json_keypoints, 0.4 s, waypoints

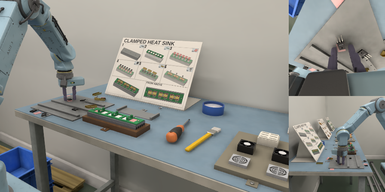R 535 208 16, 1 0 -100, 86 -51 0, 27. Base. Camera -156 -639 335, 81 52 -28, 54 -84 2
{"arm": {"points": [533.8, 207.3, 135.5, 514.5, 219.7, 15.4, 554.6, 195.8, 15.6]}, "base": [0.0, 0.0, 0.000]}

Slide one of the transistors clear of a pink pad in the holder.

{"arm": {"points": [533.5, 207.3, 130.5, 514.4, 219.7, 10.4, 554.8, 196.1, 10.6]}, "base": [0.0, -0.5, 0.000]}
